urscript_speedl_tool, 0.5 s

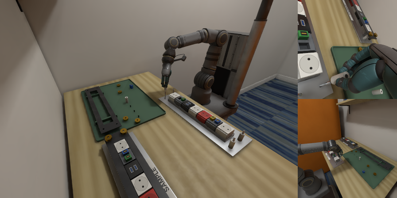R 83 351 670, 0 100 0, -41 0 -91, 9, tips 13 28 105, 18 49 105, 4 50 105. Base. Camera 453, -2 55 83, 100 3 0

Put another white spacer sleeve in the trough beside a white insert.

speedl(in_tool([-0.001, 0.001, 0.022, 0.02, -0.01, 0.00]), a=5)
rq_move(255)
set_thumb([0.000, 0.000, 0.000])
set_index([0.000, 0.000, 0.000])
set_middle([0.000, 0.000, 0.000])
set_base([0.000, 0.000, 0.000])
